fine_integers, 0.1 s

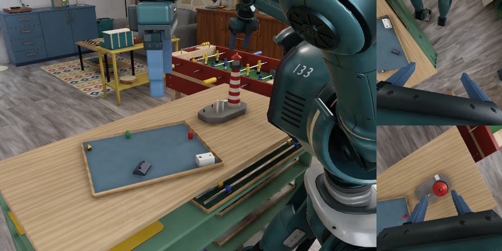R 175 -695 306, 12 -26 -96, -88 -48 2, 57. L 383 163 452, 0 0 -100, 0 100 0, 110. Base. Camera 309 677 622, 5 -89 -45, -100 -5 -1
17504,-69470,30583,25466,-15052,3617,5675,38288,16274,45240,-1,31402,-2,11000,0,0,0

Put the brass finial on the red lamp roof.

17516,-69464,30571,25463,-15050,3616,5727,38323,16292,45223,-2,31405,-6,11000,192,73,34
